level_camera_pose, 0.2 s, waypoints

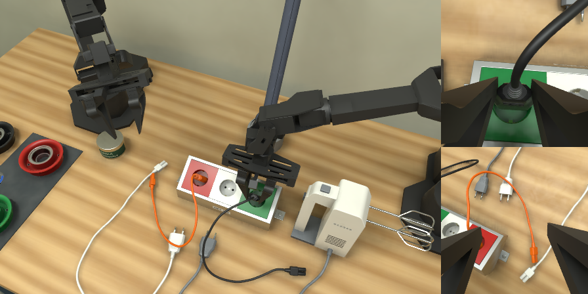R -186 545 484, 23 86 -45, -97 22 -7, 48. L 69 685 418, -6 98 -16, -93 0 38, 24. Camera 788, 0 78 63, 100 1 0
R453636371523586455403522493048 L517671355494598484407500538024

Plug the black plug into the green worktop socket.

L517671355494598484407500538020
